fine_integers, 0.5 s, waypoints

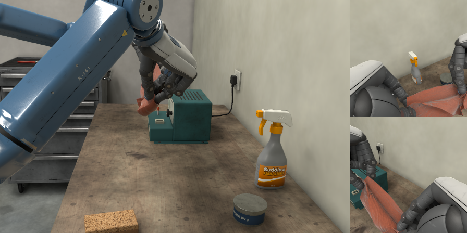R 736 -49 276, -26 43 -87, 86 50 -1, 0, tips 21 56 177, 34 72 178, 9 76 178, -15 61 79, -31 59 72. L 708 113 310, 0 -38 -92, -100 0 0, 0, tips 21 -71 174, 22 -92 177, 9 -64 89, -14 -61 79, -31 -59 72. Camera 762 -856 469, 3 95 -30, 100 -2 4
73616,-4946,27572,-13280,-23070,-3480,0,2077,5602,17730,3361,7225,17827,922,7567,17849,-1453,6085,7927,-3133,5946,7196,70761,11337,30965,20036,-20120,4024,0,2125,-7066,17444,2246,-9215,17687,875,-6443,8899,-1411,-6081,7926,-3145,-5940,7186

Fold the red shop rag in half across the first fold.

73608,-4975,27666,-13282,-23076,-3469,0,2287,7446,17114,3161,6418,17578,835,6664,17408,-1398,6049,7959,-3072,5939,7192,70740,12469,31231,19992,-20088,4098,8,2225,-7150,17458,2212,-9029,17696,875,-6341,8999,-1436,-6054,7941,-3045,-5940,7286
